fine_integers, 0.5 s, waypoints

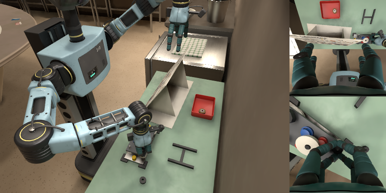R 449 -237 61, -1 0 -100, 62 -78 0, 0, tips 19 -6 130, 19 4 130, -19 6 130, -19 -5 130. L 491 87 402, 0 0 -100, 0 -100 0, 112, tips 19 66 131, 19 -66 131, -19 -66 131, -19 66 131. Base. Camera 640 -609 729, -30 68 -67, 93 37 -5
44862,-23739,6087,29651,10367,-118,0,1853,-642,12990,1857,441,12994,-1857,557,13037,-1857,-529,12972,49123,8718,40161,-31397,-2,33,11170,1857,6610,13104,1857,-6609,13104,-1857,-6608,13104,-1857,6615,13101,0,0,0

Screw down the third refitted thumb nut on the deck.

44915,-23722,6101,30415,-7766,-50,0,1834,441,12414,1857,-1230,11994,-1857,-1225,12026,-1857,1115,12068,49114,8752,40159,-31402,-2,47,11170,1857,6610,13104,1857,-6609,13104,-1857,-6608,13104,-1857,6615,13101,-1,3,1
